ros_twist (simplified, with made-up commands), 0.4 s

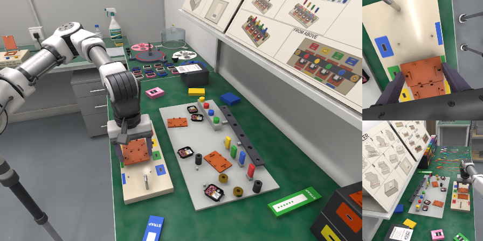R 603 -85 45, 1 0 -100, -100 1 -1, 73. Base. Camera 601 -566 506, 23 77 -59, 95 -30 -2

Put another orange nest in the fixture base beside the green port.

twist: {linear: {x: 0.000, y: 0.001, z: -0.028}, angular: {x: 0.00, y: 0.00, z: 0.00}}
gripper: {position: 0.067}
cmd_vel: {linear: {x: 0.000, y: 0.000}, angular: {z: 0.000}}
